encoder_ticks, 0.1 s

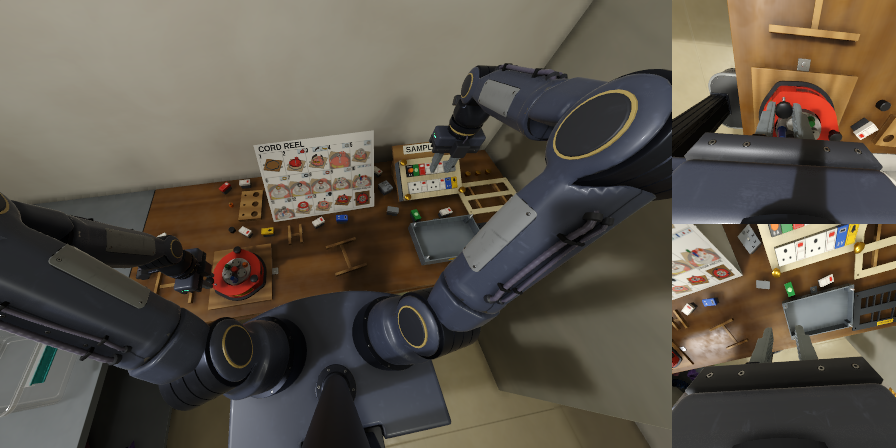R joints -5 17 -25 89 -13 69 -5, 441 -379 1116, 0 0 -100, -17 -99 0, 31. L joints 13 23 -20 131 -29 19 86, 292 344 904, 0 0 -100, 100 0 0, 23. Torso joints 591. Base. Camera 38 -11 1588, 49 -8 -87, -16 -99 0
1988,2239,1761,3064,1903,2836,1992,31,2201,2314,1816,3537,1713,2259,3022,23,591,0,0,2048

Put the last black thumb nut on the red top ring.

1988,2239,1761,3064,1903,2836,1992,31,2200,2319,1815,3536,1713,2255,3024,11,591,0,0,2048
